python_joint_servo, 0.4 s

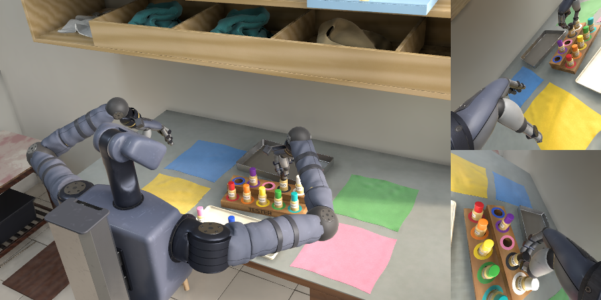R joints 74 37 -57 82 80 -74 -11, 632 -149 120, 0 0 -100, 64 77 0, 15, tips 15 32 124, 23 61 125, 6 62 125, -10 43 56, -22 41 51. L joints 91 70 -62 121 86 -83 32, 470 260 222, 0 0 -100, -94 34 0, 96, tips 15 12 123, 21 -106 124, 4 -106 125, -13 -107 122, -28 -104 102. Torso joints 574. Base. Camera -686 -818 1128, 71 48 -52, 51 -85 -10
right.servo_j([1.296, 0.638, -0.996, 1.438, 1.399, -1.300, -0.184])
right.gripper.move(0.015)
right.move_thumb(0.015, 0.032, 0.124)
right.move_index(0.023, 0.061, 0.125)
right.move_middle(0.006, 0.062, 0.125)
right.move_ring(-0.010, 0.043, 0.056)
right.move_little(-0.022, 0.041, 0.051)
left.servo_j([1.587, 1.221, -1.085, 2.117, 1.500, -1.443, 0.555])
left.gripper.move(0.096)
left.move_thumb(0.015, 0.012, 0.123)
left.move_index(0.021, -0.106, 0.124)
left.move_middle(0.004, -0.106, 0.125)
left.move_ring(-0.013, -0.107, 0.122)
left.move_little(-0.028, -0.104, 0.102)
torso.move(0.574)
base.move(0.000, 0.000, 0.000)

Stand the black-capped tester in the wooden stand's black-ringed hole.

right.servo_j([1.287, 0.638, -0.998, 1.436, 1.394, -1.291, -0.188])
right.gripper.move(0.000)
right.move_thumb(0.015, 0.044, 0.120)
right.move_index(0.023, 0.056, 0.123)
right.move_middle(0.006, 0.056, 0.123)
right.move_little(-0.021, 0.041, 0.051)
left.servo_j([1.586, 1.220, -1.085, 2.115, 1.499, -1.443, 0.555])
